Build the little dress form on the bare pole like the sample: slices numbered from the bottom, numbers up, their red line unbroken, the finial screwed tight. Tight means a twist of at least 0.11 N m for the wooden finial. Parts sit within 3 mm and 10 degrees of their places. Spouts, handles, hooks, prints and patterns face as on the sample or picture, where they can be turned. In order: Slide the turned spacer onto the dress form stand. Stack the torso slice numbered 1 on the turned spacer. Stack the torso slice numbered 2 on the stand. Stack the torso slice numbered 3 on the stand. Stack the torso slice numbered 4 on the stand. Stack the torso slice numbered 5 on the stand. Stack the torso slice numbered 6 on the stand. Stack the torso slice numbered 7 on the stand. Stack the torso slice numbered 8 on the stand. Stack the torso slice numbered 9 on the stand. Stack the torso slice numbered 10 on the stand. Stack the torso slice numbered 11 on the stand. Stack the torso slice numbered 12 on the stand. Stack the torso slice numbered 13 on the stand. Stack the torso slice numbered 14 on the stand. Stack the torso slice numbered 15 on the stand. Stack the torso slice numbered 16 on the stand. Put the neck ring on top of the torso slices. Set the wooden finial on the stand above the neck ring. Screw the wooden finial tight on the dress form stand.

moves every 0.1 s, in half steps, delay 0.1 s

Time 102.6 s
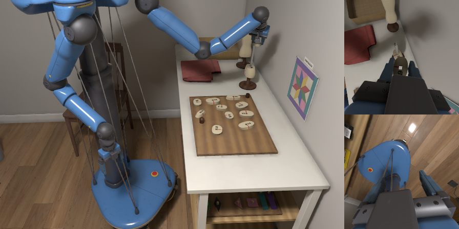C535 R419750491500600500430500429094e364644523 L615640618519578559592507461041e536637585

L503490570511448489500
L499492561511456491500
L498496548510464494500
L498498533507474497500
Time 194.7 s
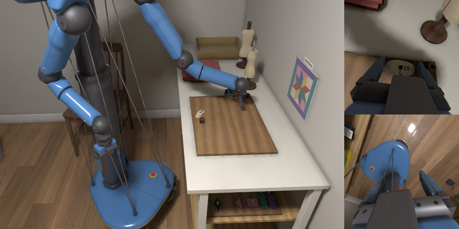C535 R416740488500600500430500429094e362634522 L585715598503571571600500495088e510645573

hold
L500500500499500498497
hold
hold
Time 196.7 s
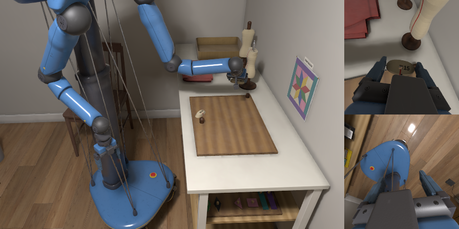C535 R416740488500600500430500429094e362634522 L590688603529571564591500459081e496652578

L530404526502558499500
L530404526502558499500
L531404528500558500500
L532406530500558500500
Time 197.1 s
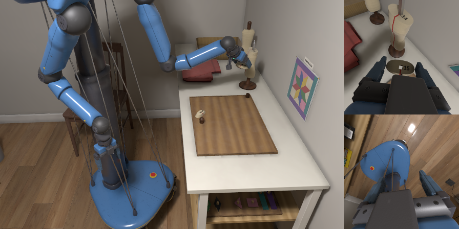C535 R416740488500600500430500429094e362634522 L597666609554571545564500423081e491654583

L534406536502556499500
L540410544502556499500
L547418556500552500500
L551430566500544500500
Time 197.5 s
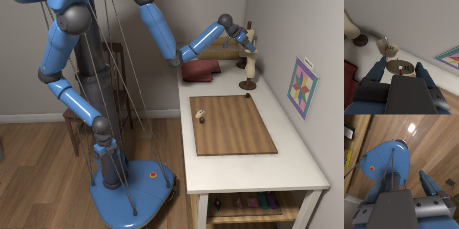C535 R416740488500600500430500429094e362634522 L605646618568571519526500404081e499651590

L550458568500528500500
L544484564500512500500
L532498547
L521500530
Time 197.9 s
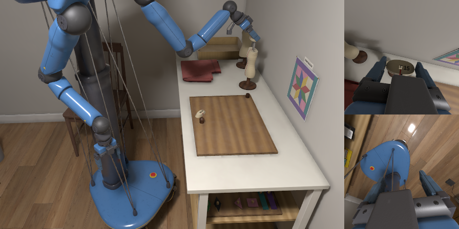C535 R416740488500600500430500429094e362634522 L616638632570571506509500400081e512642603

L510500513502500499500
L502500504
hold
hold
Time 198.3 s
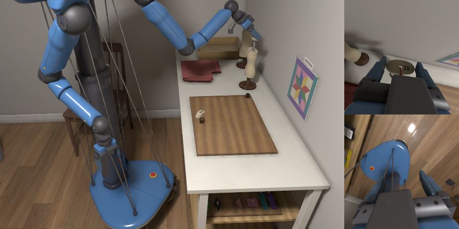C535 R416740488500600500430500429094e362634522 L618638635571571506508500400081e514640605

L500510500
L500518500499498498500
L499522498
L499522498500498500500
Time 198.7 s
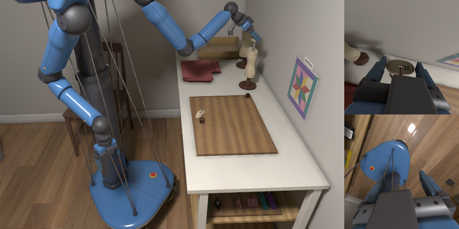C535 R416740488500600500430500429094e362634522 L618641635571570507509500400081e513641604

L500522500
L500524500
L500526500
L500528500
